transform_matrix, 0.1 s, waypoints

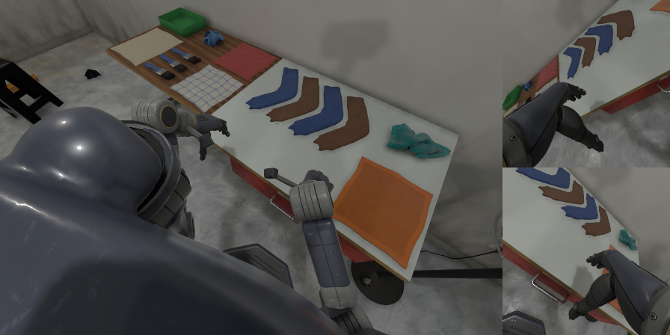R 361 29 890, 0 0 -100, 100 0 0, 96, tips 15 -12 123, 21 106 124, 4 106 125, -13 107 122, -28 104 102. L 322 341 946, 0 0 -100, -100 0 0, 96, tips 15 12 123, 21 -106 124, 4 -106 125, -13 -107 122, -28 -104 102. Base. Head 34 60. Camera 86 37 1429, 41 28 -87, 57 -82 0
right matrix: 0.000 1.000 -0.002 0.361 1.000 0.000 0.001 0.029 0.001 -0.002 -1.000 0.890; gripper: 0.096; thumb: 0.015 -0.012 0.123; index: 0.021 0.106 0.124; middle: 0.004 0.106 0.125; ring: -0.013 0.107 0.122; little: -0.028 0.104 0.102
left matrix: 0.000 -1.000 -0.001 0.322 -1.000 0.000 0.000 0.341 0.000 0.001 -1.000 0.946; gripper: 0.096; thumb: 0.015 0.012 0.123; index: 0.021 -0.106 0.124; middle: 0.004 -0.106 0.125; ring: -0.013 -0.107 0.122; little: -0.028 -0.104 0.102
base: 0.000 0.000 0.000
head: 0.601 1.045

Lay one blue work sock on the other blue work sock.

right matrix: 0.000 1.000 -0.001 0.361 1.000 0.000 0.000 0.028 0.000 -0.001 -1.000 0.890
left matrix: 0.000 -1.000 -0.001 0.322 -1.000 0.000 -0.001 0.341 0.001 0.001 -1.000 0.946
base: 0.023 0.016 0.048
